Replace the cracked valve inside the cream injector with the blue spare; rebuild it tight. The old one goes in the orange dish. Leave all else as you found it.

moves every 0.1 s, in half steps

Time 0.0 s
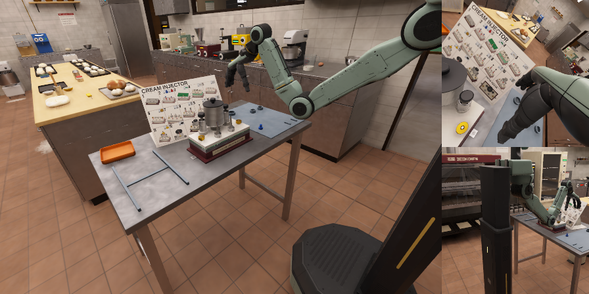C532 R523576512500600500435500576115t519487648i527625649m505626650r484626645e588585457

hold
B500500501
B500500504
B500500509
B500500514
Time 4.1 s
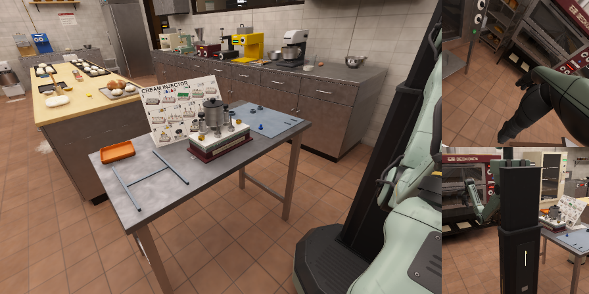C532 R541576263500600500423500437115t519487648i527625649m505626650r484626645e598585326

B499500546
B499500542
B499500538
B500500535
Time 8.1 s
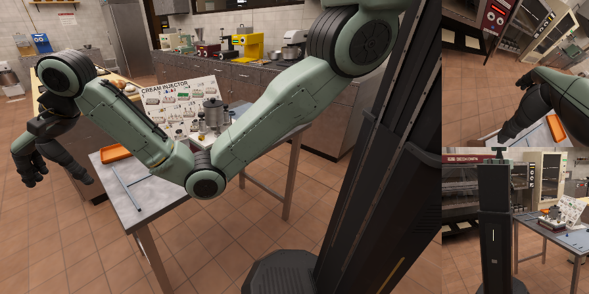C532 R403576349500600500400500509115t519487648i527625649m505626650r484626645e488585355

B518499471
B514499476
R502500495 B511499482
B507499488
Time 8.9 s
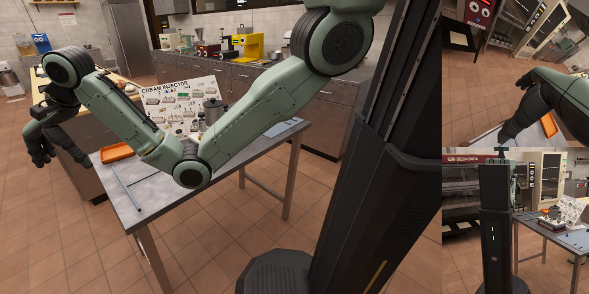C532 R396576364500600500401500517115t519487648i527625649m505626650r484626645e481585363

hold
B500500500
R500490500e500492500
R502474499e500476500
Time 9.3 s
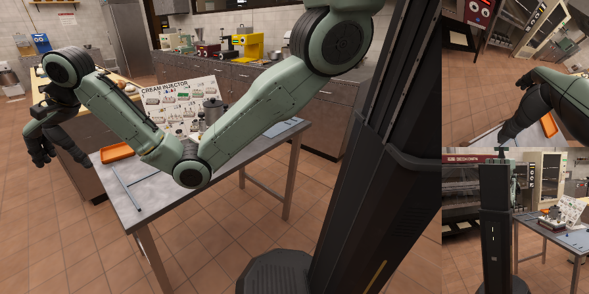C532 R396576365500600500401500517115t519487648i527625649m505626650r484626645e480584363

R500460500e498462501
R500452500e496456500
R500452500e496456500
R500458500e500460500
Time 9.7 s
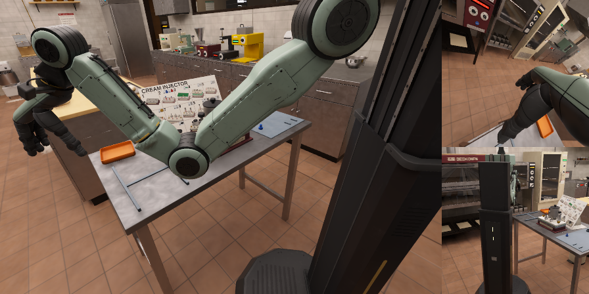C532 R396565365500600500401500517115t519487648i527625649m505626650r484626645e480575363

R500468500e504464500
R500484500e507478501
hold
hold
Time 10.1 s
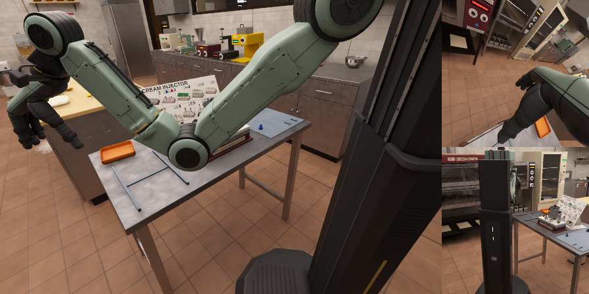C532 R396561364500600500401500517115t519487648i527625649m505626650r484626645e481570363

hold
hold
hold
hold
Ri501500500m501500500r500485501
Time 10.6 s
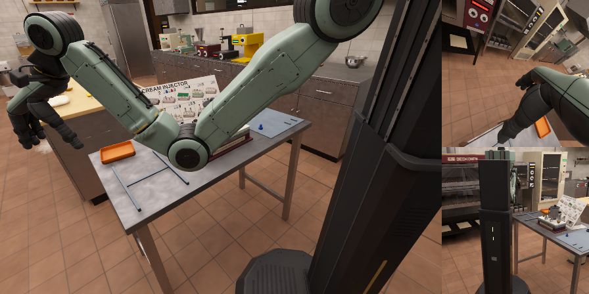C532 R396561364500600500401500517115t519487648i527625649m505626650r484626646e481570363

Ri502500500m502500500r500454492
Ri503500500m502500500r502428461
Rm502500500r503442442
Rr503472450
